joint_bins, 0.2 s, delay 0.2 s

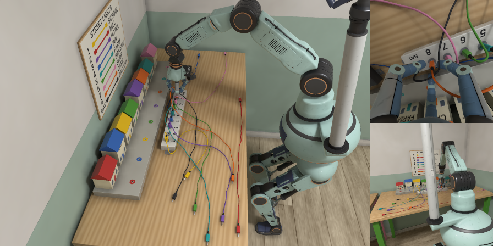R joints 13 39 80 3 51 -54, 551 -129 833, 1 0 -100, 76 64 0, 27, tips 0 -22 147, 18 11 147, -19 11 147. Torso joints 211. Base. Camera 329 1078 1790, 11 -71 -69, -99 -13 -2

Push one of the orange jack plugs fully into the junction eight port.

128 128 126 128 129 128 33 128 133 128 123 125 128 132 126 128 128 128 128 128
